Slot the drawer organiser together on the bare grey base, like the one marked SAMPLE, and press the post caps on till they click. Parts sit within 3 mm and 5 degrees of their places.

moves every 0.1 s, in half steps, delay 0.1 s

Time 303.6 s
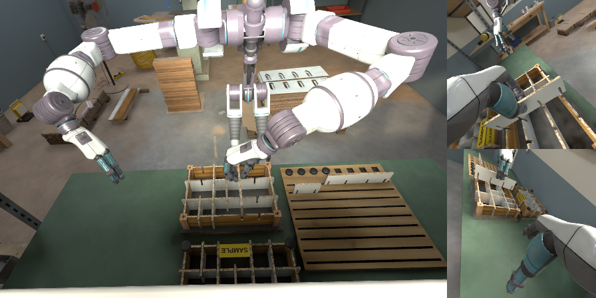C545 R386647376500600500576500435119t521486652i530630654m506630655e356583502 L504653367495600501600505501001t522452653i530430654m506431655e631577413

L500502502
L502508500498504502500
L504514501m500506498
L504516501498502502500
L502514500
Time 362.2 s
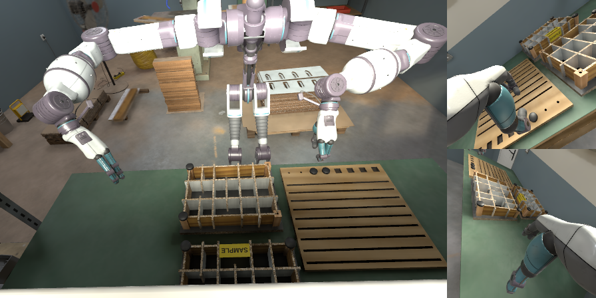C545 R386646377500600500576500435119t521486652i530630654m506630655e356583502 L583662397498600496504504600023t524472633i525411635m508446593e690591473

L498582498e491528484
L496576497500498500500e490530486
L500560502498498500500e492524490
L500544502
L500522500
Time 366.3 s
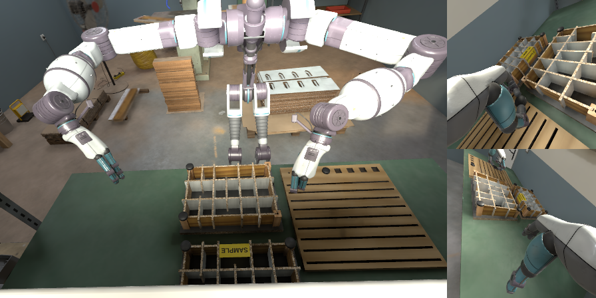C545 R385646376500600500576500435119t521486652i530630654m506630655e356583502 L551662357500600501554499584011t524464633i526418635m508445579e663589435

L428506412500536500500e423498429
L438516426500526502500e429508443
L451526443500514502500
L475530467
L494534491
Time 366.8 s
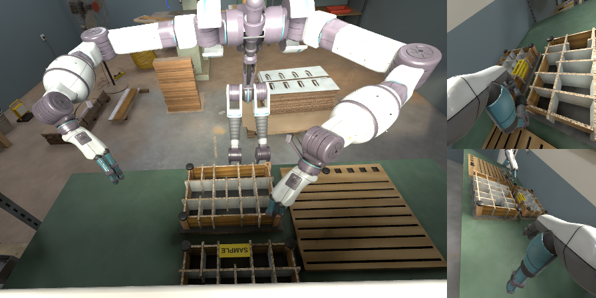C545 R385647376500600500576500435119t521486652i530630654m506630655e356583502 L536665339500600502570499571011t524464633i526418635m508445579e647589422

L502522498
hold
hold
hold
hold
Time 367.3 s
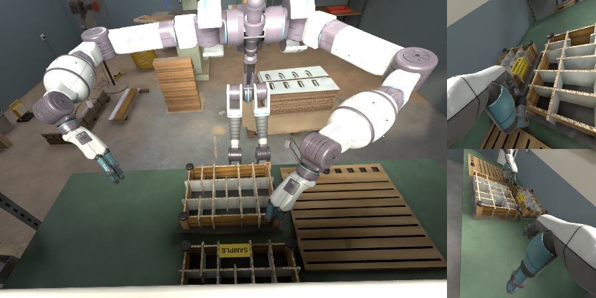C545 R385647376500600500576500435119t521486652i530630654m506630655e356583502 L536669339500600501570499572011t524464633i526418635m508445579e646592421

hold
L500504502
L500506502
L500508500498500500500
L500506500
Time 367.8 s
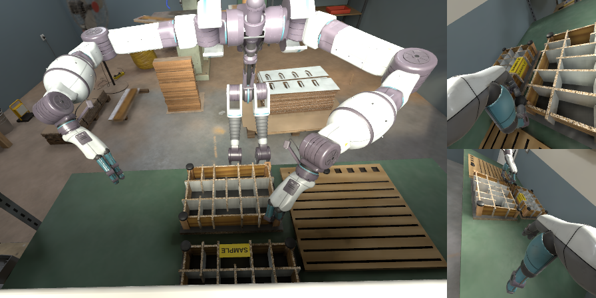C545 R385647376500600500576500435119t521486652i530630654m506630655e356583502 L536670339500600501570499572011t524464633i526418635m508445579e646593421

L500508500
L500508500
L500508500
L500506500
L500504500
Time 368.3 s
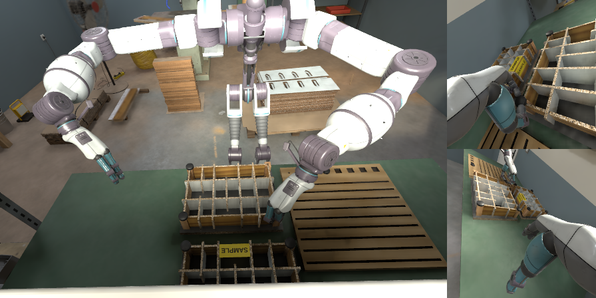C545 R385647376500600500576500435119t521486652i530630654m506630655e356583502 L536672339500600500570500572011t524464633i526418635m508445579e645594421

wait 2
L500502500
Lt501489496i502510496m500499499
Lt500496499i500504499m500499500
Lt500501500i500499500m500501500
Lm500501501
Lt500501500i500499500
Lt500501500i500499500
Lt500504501i499497500
Lt500507501i499495500m500500504
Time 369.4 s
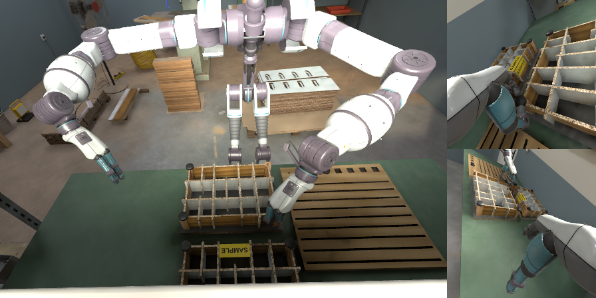C545 R385647376500600500576500435119t521486652i530630654m506630655e356583502 L536672339500600500570500572014t524466633i526416635m508445580e645594421

Lt500506500m500500507
Lt500503499m500501509
L500498500m500500507
L500492500m500500506
L500486500
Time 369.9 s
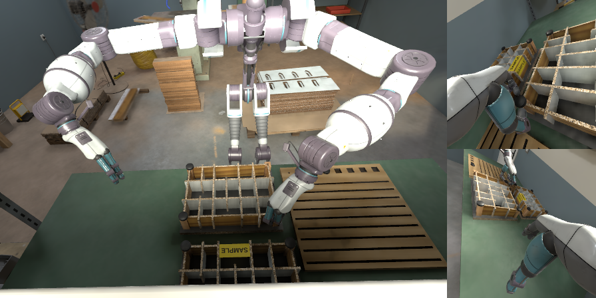C545 R385647376500600500576500435119t521486652i530630654m506630655e356583502 L536672339500600500570500572022t524472633i525412635m508446589e645594421

L500482500
L498482500m500500501e500484498
L490484490
L480492478
L476502475
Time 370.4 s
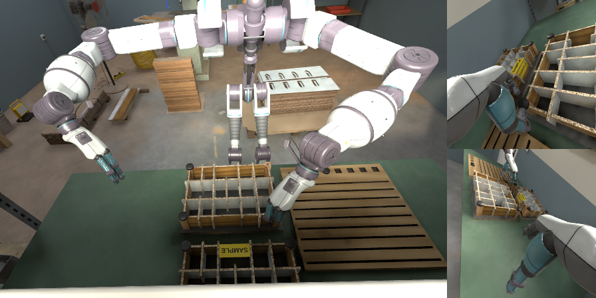C545 R385646376500600500576500435119t521486652i530630654m506630655e356583502 L535668338500600500570500572023t524472633i525412635m508446592e645591421

L478508478
L488512486
L496514497
L502518500t500500501
L502526500
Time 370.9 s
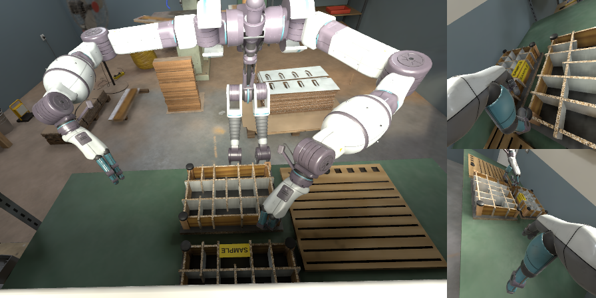C545 R385647376500600500576500435119t521486652i530630654m506630655e356583502 L530670334500600501570500572022t524472632i525411635m508446593e639593418

L502534500
L502544498t501502503
L502550498
L502552498t501504505
L500552498t501505507
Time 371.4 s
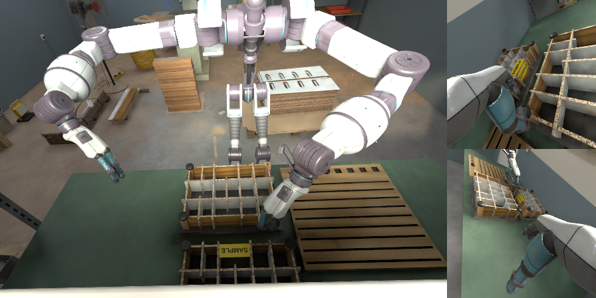C545 R386646377500600500576500435119t521486652i530630654m506630655e356583502 L531671334501600501570499572020t523469629i525411635m508446593e639594417

L501552496t502506508
Lt502506509
Lt503507509
L503550496t502506507e505518505
L503534496t502506506e509510506
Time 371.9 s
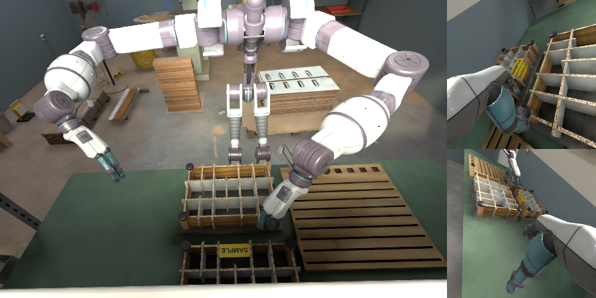C545 R386646378500600500576500435119t521486652i530630654m506630655e356583502 L530671334501600501570498572020t523469629i525411635m508446593e638594417

L502510498e513502506
L504470501t502506506e519486509
L513434508497498504500t502506506e528470515
L542428538495490503500t501502502e560464537
L574454574497482504500t499498498e589474560
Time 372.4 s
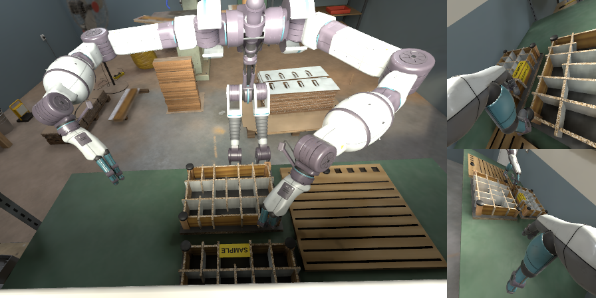C545 R385647376500600500576500435119t521486652i530630654m506630655e356583502 L531664334501600501569498572026t525475636i525411635m508446593e641589418

L592484589499476504500t499496497e600490577
L594496588500472502500e595496584
L594506588500472500500e588502587
L592504588500472500500e582502590
L592506589502472500500e577504593
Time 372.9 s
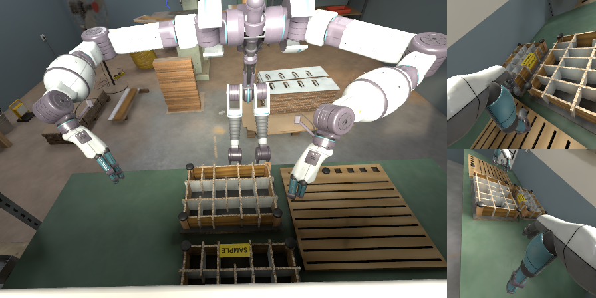C545 R386646376500600500576500435119t521486652i530630654m506630655e356583502 L557658358499600498550502587023t524473634i525411635m508446593e671586443

L592500589500472500500e572500598
L593504592500472500500e565500603
L594504590500472500500
L594506590502470498500
L590510587502472498500
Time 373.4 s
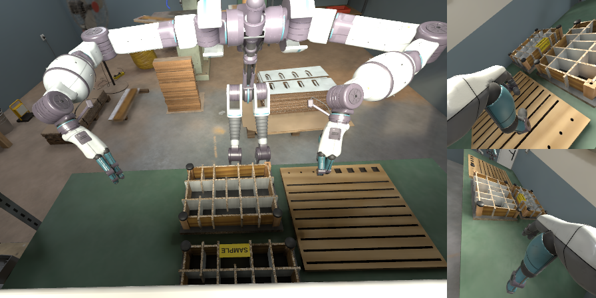C545 R385646376500600500576500435119t521486652i530630654m506630655e356583502 L579657379498600496528504596023t524472634i525411635m508446593e686587465

L578522577500474498500
L564538562500476500500
L538560535500480500500
L514576511502484498500e496518489
L500584500502490498500e491522472
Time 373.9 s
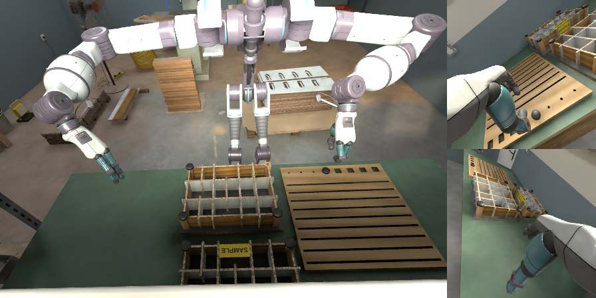C545 R386646377500600500576500435119t521486652i530630654m506630655e356583502 L598665397498600495505505600023t524472634i525411635m508446593e695588488

L498578498500494498500e492524476
L498562500e495520483
L502542502
L502520502
L500508502
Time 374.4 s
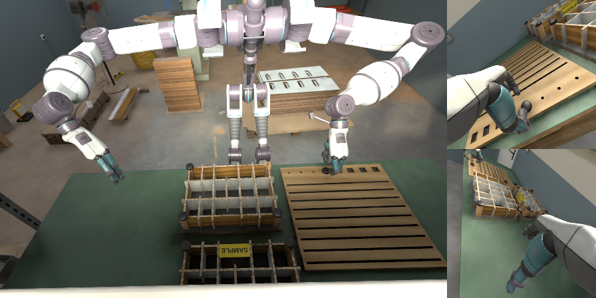C545 R385646376500600500576500435119t521486652i530630654m506630655e356583502 L598683397500600496499504600023t524472634i525411635m508446593e693594483

L498502500
hold
hold
hold
L502516500500500502500
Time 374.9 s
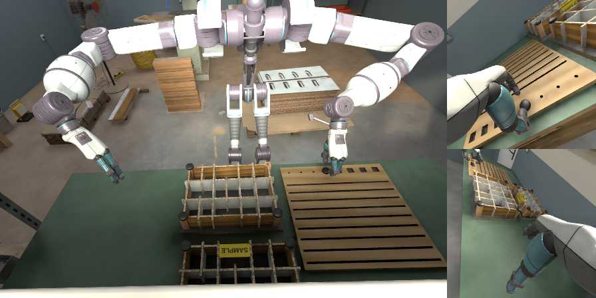C545 R385647376500600500576500435119t521486652i530630654m506630655e356583502 L598684397500600496499504600023t524472634i525411635m508446593e693594482

L502530500
L500534500
L500528498i500501500
L500518500t500496499i501505500
Lt500496500
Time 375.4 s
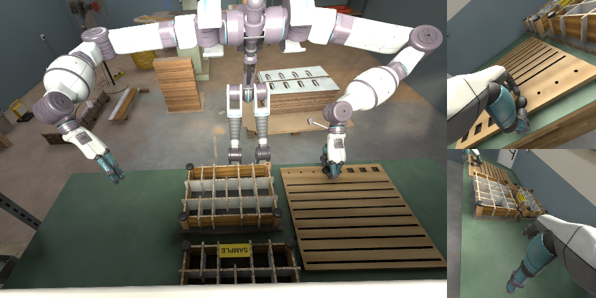C545 R385647376500600500576500435119t521486652i530630654m506630655e356583502 L598690397499600496499504600023t524472633i525412635m508446593e692596482

Li501505500
L502506498t500497501i500505500
Lt500497501i499500500
Lt500496501
Lt500496501
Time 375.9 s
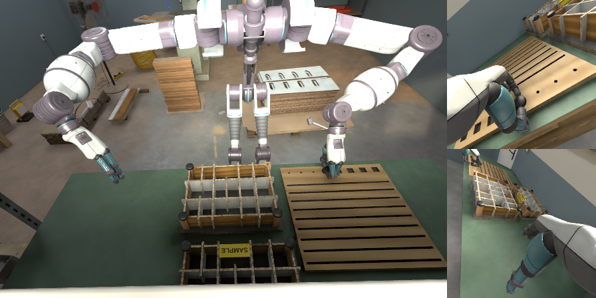C545 R385647376500600500576500435119t521486652i530630654m506630655e356583502 L598690397499600496499504600017t524469633i526417635m508446593e692597482

hold
Lt500497500
Lt500497500
hold
Lt500498501
hold
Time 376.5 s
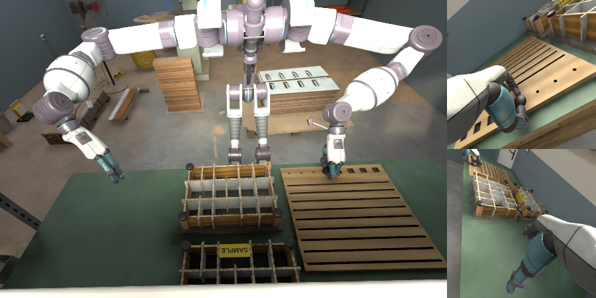C545 R385647376500600500576500435119t521486652i530630654m506630655e356583502 L598690397499600496499504600012t524463633i525415635m508446593e692597482

Lt500498501
hold
Li500501500
Lt501500500i501503499
Lt501495498i501509497m500500497
Lt501489496i502514495m500501496
L500502500t501488496i502514495
L500486500m500500496
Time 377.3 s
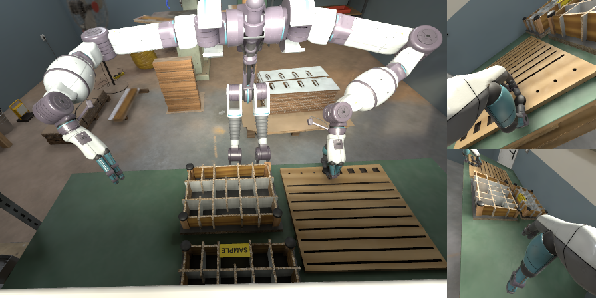C545 R385647376500600500576500435119t521486652i530630654m506630655e356583502 L598690397499600496499504600010t524463632i526417634m508446590e692597482

L502466500t502487495m500500496
L502434500i503514495m500500496
L498410502t502486494m500500496e509464516
L484398501500502500500e505464505
L466402498500506500500m500500496e500472490
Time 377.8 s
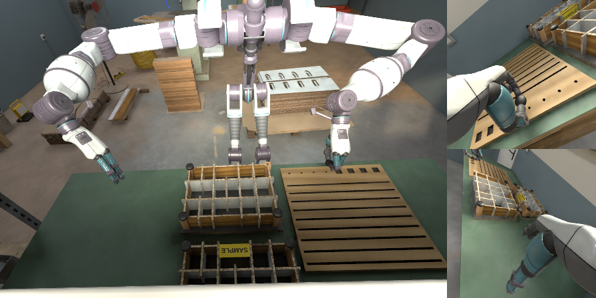C545 R385646376500600500576500435119t521486652i530630654m506630655e356583502 L597672397499600495500505600010t524463633i527417635m509446583e694590485

L430434496502522500500e489486459
L398468492504538499500i501514494m500499497e476496427
L382490491504546499500e464504408
L378496488504550499500e458504405
L378500490504550499500m500499499e450502402
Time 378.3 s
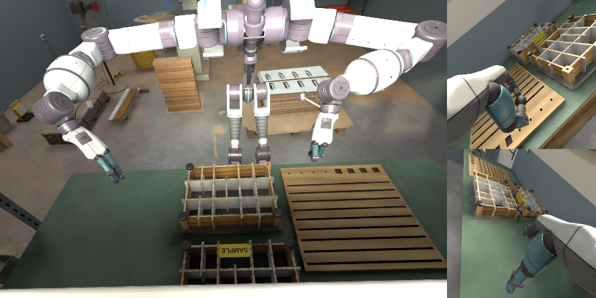C545 R385647376500600500576500435119t521486652i530630654m506630655e356583502 L574662396499600498528502596010t524463633i526417635m509445579e689589471

L379500493502548500500e444500403
L381504495502548500500e440500406
L388506492502544500500e435500411
L402512493502532500500e437504422
L424522495502518500500e448514440
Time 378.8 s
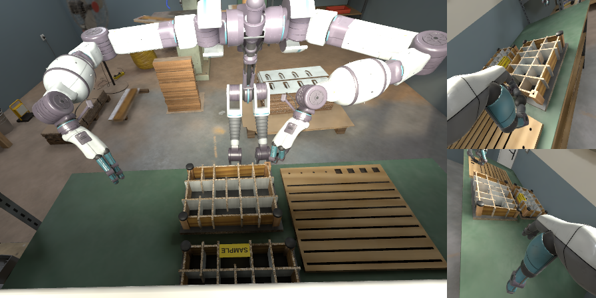C545 R385647376500600500576500435119t521486652i530630654m506630655e356583502 L541664395500600501568499574011t524463633i526417635m508444579e669589441

L456530498500508502500e467520468
L484528499
L500520502
hold
hold
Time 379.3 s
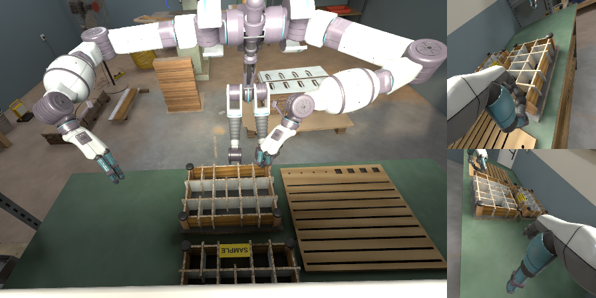C545 R386647376500600500576500435119t521486652i530630654m506630655e356583502 L535669394500600501570499571011t524463633i526417635m508444579e664592436

hold
hold
hold
L500502500
L502504500
L502506500
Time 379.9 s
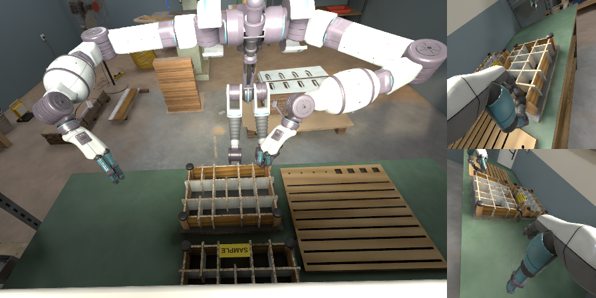C545 R385647376500600500576500435119t521486652i530630654m506630655e356583502 L535669394500600501570500571011t524463633i526417635m508444579e664593437

L500506500
L500508500
L500510500
L500510500
L500508500
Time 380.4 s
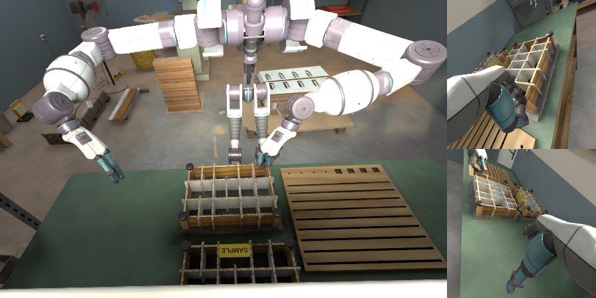C545 R385647376500600500576500435119t521486652i530630654m506630655e356583502 L535671394500600501570500571011t524463633i526417635m508444579e664594437

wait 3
L500500500
Lt501489495i502510496
Lt500496499i500504499
Lt500501500i500499500
hold
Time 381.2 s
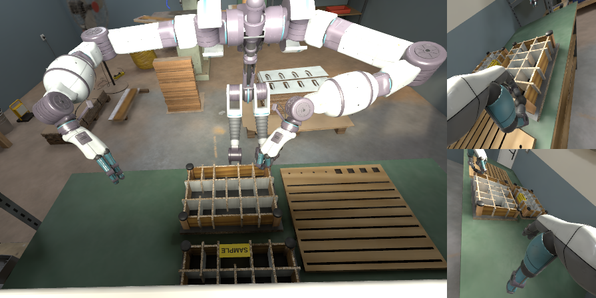C545 R385647376500600500576500435119t521486652i530630654m506630655e356583502 L535672394500600501570500571011t524463633i526417635m508444579e664594437

Lt500501500i500499500
Lt500501500i500499500
Lt500504501i499497500
Lt500507501i499495500m500501504
Lt500507500m500500507
Lt500504499i500499499m500500507
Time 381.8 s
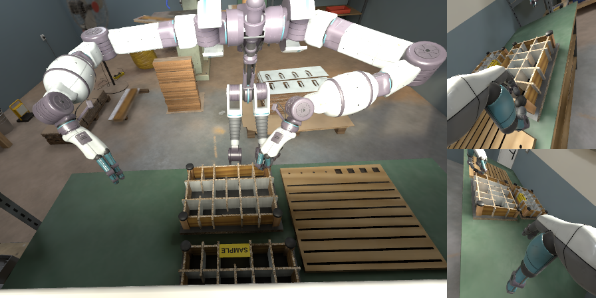C545 R385647376500600500576500435119t521486652i530630654m506630655e356583502 L535672394500600501570500571021t524470634i525411635m508445582e664594437

Lm500500508
L500494500i500501500m500500507
L500486500m500501506
L500482500
L498482500
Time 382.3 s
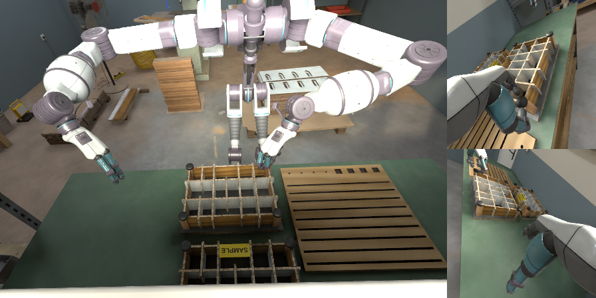C545 R385647376500600500576500435119t521486652i530630654m506630655e356583502 L535670394500600501570500571022t524472633i525412635m508446592e664594437

L488486490
L479492480
L476500475
L480506478
L488510488
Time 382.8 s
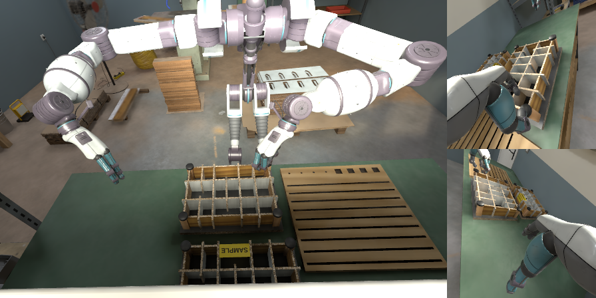C545 R385647376500600500576500435119t521486652i530630654m506630655e356583502 L530668390500600501570499571022t524472633i525412635m508446593e660593432

L497514495e497502495
L500518500
L500524502
L500530500t500501502
L502534498t501502503
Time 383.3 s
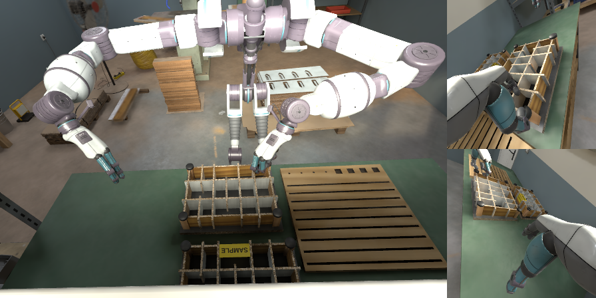C545 R386646377500600500576500435119t521486652i530630654m506630655e356583502 L530670390500600501570499571020t523470630i525412635m508446593e659593432

L502538498
L500542498t501504504
Lt502504505
L501540496t503505506
Lt503506508
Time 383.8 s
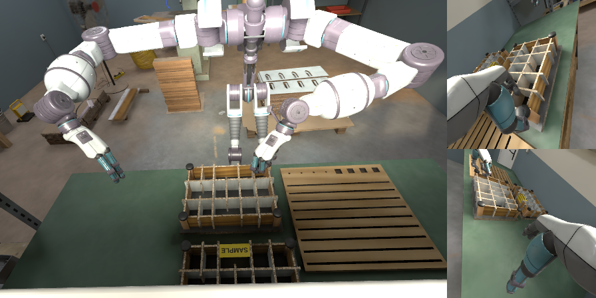C545 R386646377500600500576500435119t521486652i530630654m506630655e356583502 L530671390501600502570498571019t522469628i525412635m508446593e658594431

hold
L501536496t504507509
L503524496
L503508496t505508509
L502480498t504508509e511488508
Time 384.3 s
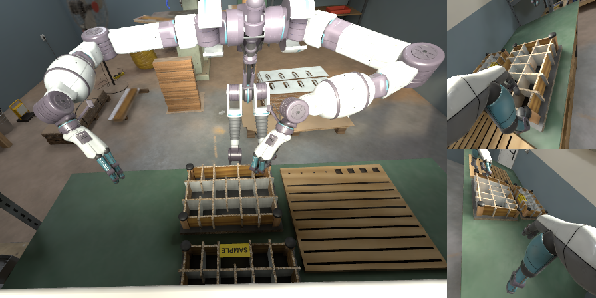C545 R385647377500600500576500435119t521486652i530630654m506630655e356583502 L530670390501600502570497571021t524471632i525412635m508446593e658593431

L502448500
L502414502t501502502
L503396505t497501497i499495501e511442508
L515400509t494502501i498492507e521440518
L530412513t494506508i497490512e529450530
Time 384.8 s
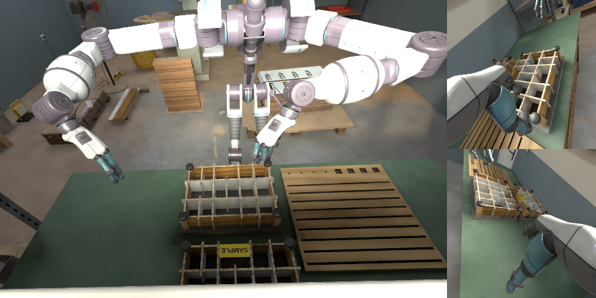C545 R385646377500600500576500435119t521486652i530630654m506630655e356583502 L531648390500600500570500571031t524478638i524407638m508446593e662581433

L544440516t496508513i497489515e538466539
L549464519t499509512i499494511e539480544
L542478518t502506507i500497506
L528488513i500498503
L513496506t503501501
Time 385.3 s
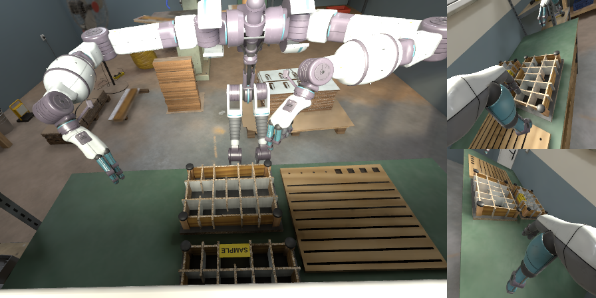C545 R386646376500600500576500435119t521486652i530630654m506630655e356583502 L542638394499600500570500571047t522489653i522396654m508446593e670576442

hold
Lt498501500
hold
Lt498500500
hold
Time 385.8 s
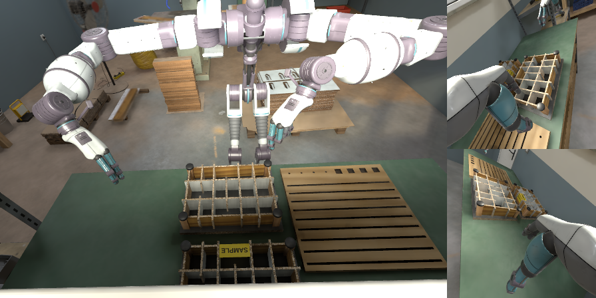C545 R385646376500600500576500435119t521486652i530630654m506630655e356583502 L542638394500600501570500571049t521490653i521394655m508446593e672575444

hold
hold
hold
hold
hold
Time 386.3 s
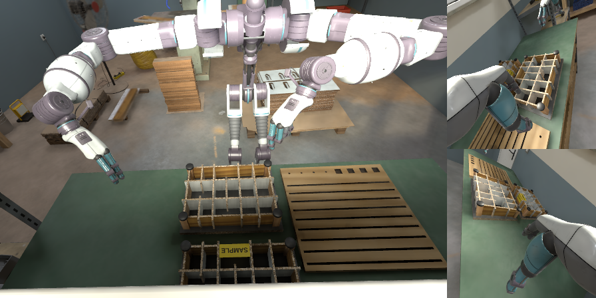C545 R385647376500600500576500435119t521486652i530630654m506630655e356583502 L542638395500600501570500571049t521490653i521394655m508446593e672575444

hold
hold
hold
hold
hold
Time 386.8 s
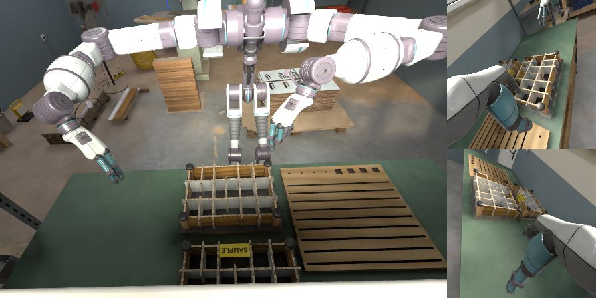C545 R385646376500600500576500435119t521486652i530630654m506630655e356583502 L542638395500600501570500571049t521490653i521394655m508446593e672575444

done
